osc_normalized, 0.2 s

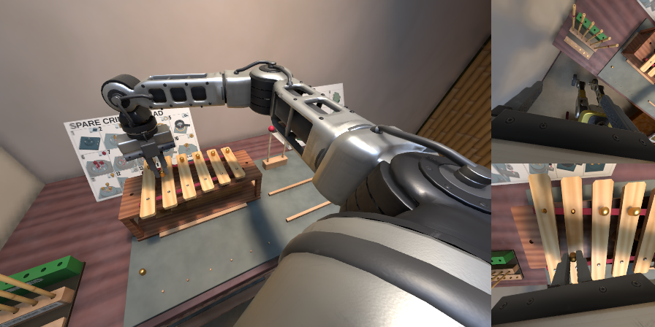R 504 -137 209, -1 0 -100, -23 -97 0, 13. L 371 291 454, 0 0 -100, 0 -100 0, 110. Base. Head -46 40. Camera 99 -61 521, 53 -55 -64, -72 -70 0

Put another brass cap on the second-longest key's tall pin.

[0.253, -0.126, -0.002, -0.004, 0.000, -0.157, 1.00, 0.000, 0.000, 0.000, 0.000, 0.000, 0.000, -1.00, 0.000, 0.000, 0.000, 0.000, 0.000]
